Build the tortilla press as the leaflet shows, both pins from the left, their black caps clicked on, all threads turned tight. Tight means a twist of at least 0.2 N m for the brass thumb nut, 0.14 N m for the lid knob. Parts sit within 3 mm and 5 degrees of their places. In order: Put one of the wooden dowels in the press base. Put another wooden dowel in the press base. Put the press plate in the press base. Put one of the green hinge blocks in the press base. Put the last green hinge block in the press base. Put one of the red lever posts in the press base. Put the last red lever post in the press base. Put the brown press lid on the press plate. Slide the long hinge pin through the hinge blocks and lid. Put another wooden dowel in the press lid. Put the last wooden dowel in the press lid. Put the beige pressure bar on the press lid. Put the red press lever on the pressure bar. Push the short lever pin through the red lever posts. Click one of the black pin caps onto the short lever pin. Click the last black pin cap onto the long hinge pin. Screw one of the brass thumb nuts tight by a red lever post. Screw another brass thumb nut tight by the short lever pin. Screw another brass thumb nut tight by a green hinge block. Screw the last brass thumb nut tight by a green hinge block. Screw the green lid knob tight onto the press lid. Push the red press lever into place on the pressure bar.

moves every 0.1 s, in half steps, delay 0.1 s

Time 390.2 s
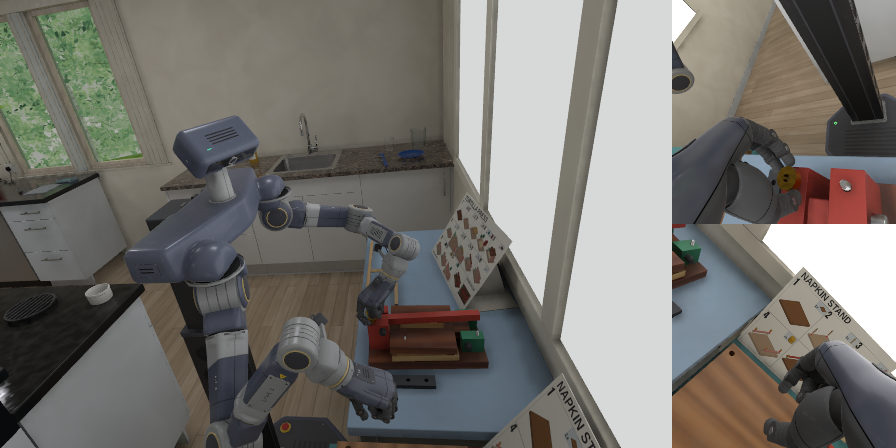C526 R500663372500600500600500505018t515524625i516569625m507544574r490540566l478539559e427672369 L503689471500600501584500554024t514471625i524431626m506433625r491459558l478459552e498645551

L499500501499388499500m500501500
L497498500499390499500t500501500m500502500
L494498500500396500500e439546533
L496498502500398500500
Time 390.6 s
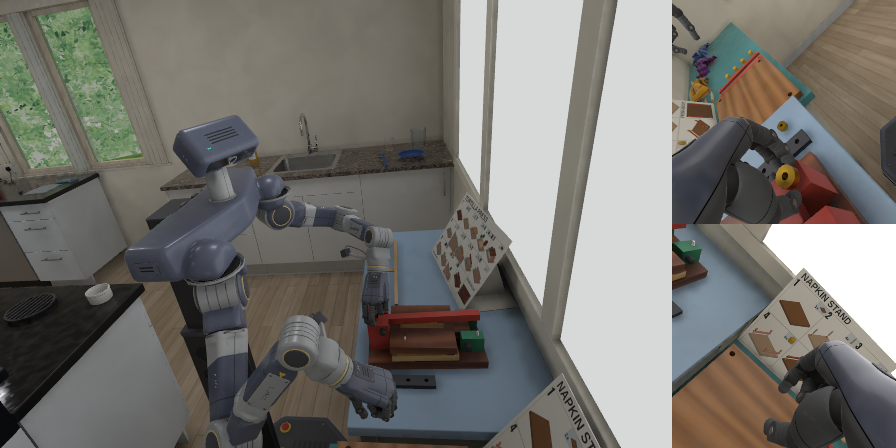C526 R500663372500600500600500505018t515524625i516569625m507544574r490540566l478539559e427672369 L503689471500600501516499599025t514472624i524432626m507432626r491459558l478459552e484651568

L497500500500398500500e463552490
L497498500500398500500t501496500i500506500r499500508l501502507
L499498501500394500500t501495500
L500498500499402499500i500506500r499500507
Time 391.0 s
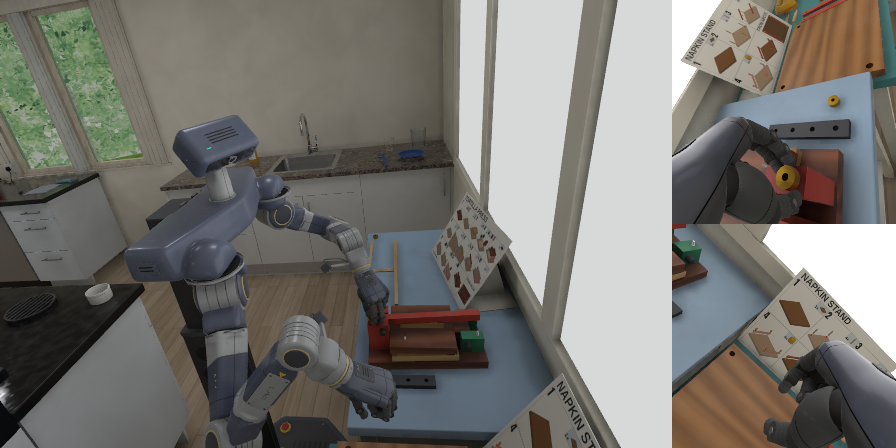C526 R500663372500600500600500505018t515524625i516569625m507544574r490540566l478539559e427672369 L502689471499600500444499583023t514471624i524433626m507433626r491460559l479460554e475662566

L501498501500442497500t500496500i499500499l500500502
L502500504501494499500t501497499i499504499m500503499
L500500506503552500500t501492497i499505498m500505498r500500498l500499498
L500500506500594500500t501488496i499508498m499506498r500500497l501500497
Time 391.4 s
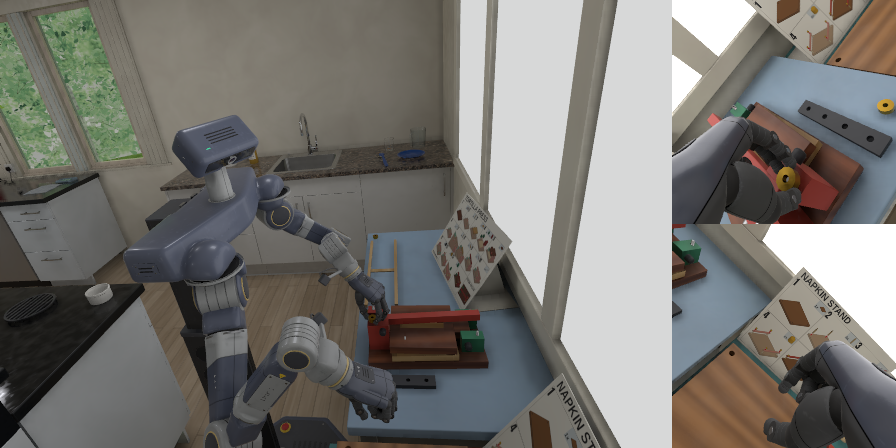C526 R500663372500600500600500505018t515524625i516569625m507544574r490540566l478539559e427672369 L502689471500600500415500552020t515469625i524435626m507433626r490460566l479461559e476669557

L500502506500606500500l501500497
L500500506500604500500r500500497l501500497
L502500504500602500500t499490497r500500497
L503498503497602500500t499491497l500500498
